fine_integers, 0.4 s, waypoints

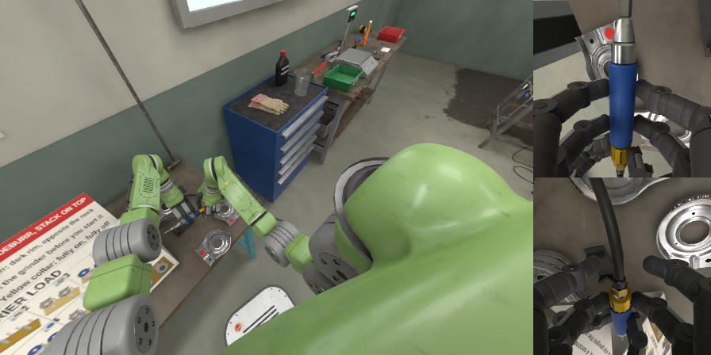R 535 -43 158, 15 34 -93, -99 0 -16, 36, tips 19 -26 147, 18 26 146, -18 14 147, -18 -18 148. L 541 26 156, -47 -11 -88, 88 -8 -46, 16, tips 19 16 146, 18 -16 146, -18 -16 146, -18 16 146. Base. Camera 97 -43 849, 49 -35 -80, -57 -82 0
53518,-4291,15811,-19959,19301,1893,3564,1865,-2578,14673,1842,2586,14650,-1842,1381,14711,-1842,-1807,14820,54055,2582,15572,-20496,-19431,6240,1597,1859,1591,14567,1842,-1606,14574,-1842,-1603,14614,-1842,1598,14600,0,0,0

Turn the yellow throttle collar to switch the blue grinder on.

53354,-4176,16411,-20136,20748,3942,3564,1864,-2572,14676,1842,2594,14682,-1842,435,14324,-1842,-1037,14589,53777,2533,16172,-22179,-21496,3531,124,1853,-1306,12932,1842,2664,11817,-1842,2665,11752,-1842,-2626,11831,-5,-36,-5
